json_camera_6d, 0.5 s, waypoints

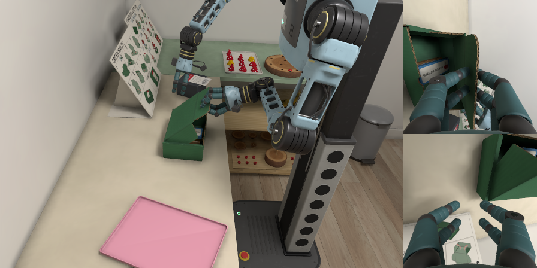R -95 -188 1352, -25 90 36, 1 38 -93, 34, tips 19 -25 131, 19 25 131, -19 25 131, -19 -25 131. L 11 -105 1157, -95 22 22, -30 -77 -56, 0, tips 19 7 130, 19 -6 130, -19 -7 129, -19 7 128. Base. Camera 1558, 5 -80 -60
{"right": {"position": [-0.095, -0.188, 1.352], "rotation": [0.969, 0.227, 0.098, 0.005, 0.377, -0.926], "gripper": 0.034, "thumb": [0.019, -0.025, 0.131], "index": [0.019, 0.025, 0.131], "middle": [-0.019, 0.025, 0.131], "ring": [-0.019, -0.025, 0.131]}, "left": {"position": [0.011, -0.105, 1.157], "rotation": [-0.047, 0.594, -0.803, -0.302, -0.775, -0.555], "gripper": 0.000, "thumb": [0.019, 0.007, 0.130], "index": [0.019, -0.006, 0.130], "middle": [-0.019, -0.007, 0.129], "ring": [-0.019, 0.007, 0.128]}, "base": [0.000, 0.000, 0.000]}

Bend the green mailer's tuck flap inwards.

{"right": {"position": [-0.161, -0.131, 1.310], "rotation": [0.997, 0.071, -0.006, -0.028, 0.314, -0.949], "gripper": 0.033, "thumb": [0.019, -0.024, 0.131], "index": [0.019, 0.025, 0.131], "middle": [-0.019, 0.024, 0.131], "ring": [-0.019, -0.025, 0.131]}, "left": {"position": [0.011, -0.105, 1.157], "rotation": [-0.046, 0.595, -0.803, -0.300, -0.775, -0.557], "gripper": 0.000, "thumb": [0.019, -0.013, 0.119], "index": [0.019, 0.022, 0.111], "middle": [-0.019, 0.016, 0.115], "ring": [-0.019, -0.015, 0.115]}, "base": [0.000, 0.000, 0.000]}
